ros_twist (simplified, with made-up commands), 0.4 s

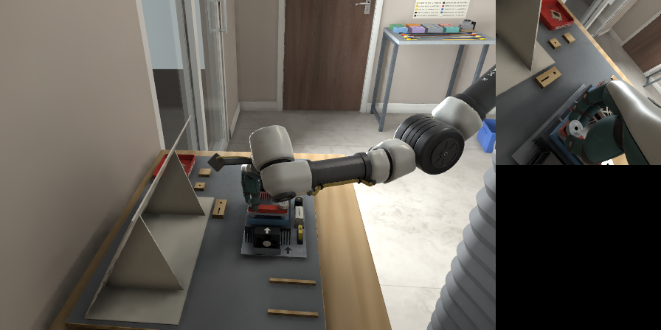R 584 -288 953, 0 0 -100, -1 -100 0, 16, tips 14 31 124, 24 62 125, 6 62 125, -10 43 56, -22 42 51. Base. Camera 728 378 1466, -17 -84 -52, -98 21 -2

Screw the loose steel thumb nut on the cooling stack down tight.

twist: {linear: {x: 0.000, y: 0.000, z: 0.002}, angular: {x: 0.01, y: 0.00, z: 1.35}}
gripper: {position: 0.021}
thumb: {thumb_x: -0.003, thumb_y: -0.026, thumb_z: 0.005}
index: {index_x: 0.002, index_y: 0.013, index_z: 0.003}
middle: {middle_x: 0.001, middle_y: 0.021, middle_z: 0.006}
ring: {ring_x: 0.000, ring_y: 0.000, ring_z: 0.000}
little: {little_x: 0.000, little_y: 0.000, little_z: 0.000}
cmd_vel: {linear: {x: 0.000, y: 0.000}, angular: {z: 0.000}}
